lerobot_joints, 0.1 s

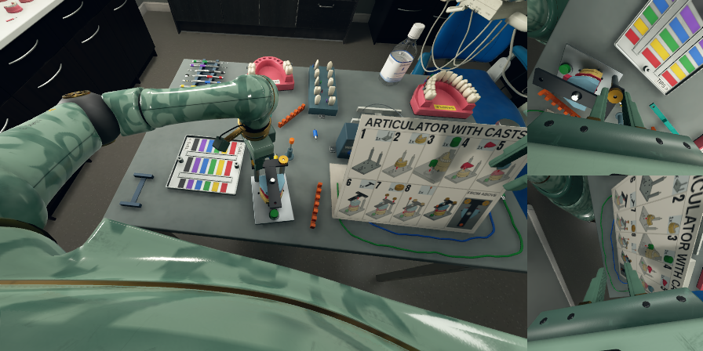R joints 104 70 -90 123 -122 119 88, 368 -312 306, 0 0 -100, 96 27 0, 32. L joints 63 32 -76 107 103 -116 -123, 406 119 118, 0 1 -100, 80 60 0, 25. Torso joints 433. Base. Head 15 60. Camera 102 17 593, 48 13 -87, 26 -97 0
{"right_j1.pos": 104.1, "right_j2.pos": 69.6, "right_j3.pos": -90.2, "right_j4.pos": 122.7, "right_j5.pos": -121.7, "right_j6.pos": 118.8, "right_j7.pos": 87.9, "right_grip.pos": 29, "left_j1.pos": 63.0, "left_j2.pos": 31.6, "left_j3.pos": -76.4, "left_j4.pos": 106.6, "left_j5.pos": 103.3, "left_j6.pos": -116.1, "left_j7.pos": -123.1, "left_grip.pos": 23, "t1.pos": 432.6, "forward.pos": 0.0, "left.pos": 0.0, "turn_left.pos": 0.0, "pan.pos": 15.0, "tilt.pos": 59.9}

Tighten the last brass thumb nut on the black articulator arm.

{"right_j1.pos": 104.3, "right_j2.pos": 69.7, "right_j3.pos": -90.2, "right_j4.pos": 122.8, "right_j5.pos": -121.7, "right_j6.pos": 119.0, "right_j7.pos": 87.8, "right_grip.pos": 29, "left_j1.pos": 60.7, "left_j2.pos": 31.1, "left_j3.pos": -73.3, "left_j4.pos": 106.7, "left_j5.pos": 103.9, "left_j6.pos": -119.5, "left_j7.pos": -148.2, "left_grip.pos": 18, "t1.pos": 431.4, "forward.pos": 0.1, "left.pos": -0.1, "turn_left.pos": 0.0, "pan.pos": 15.0, "tilt.pos": 59.9}
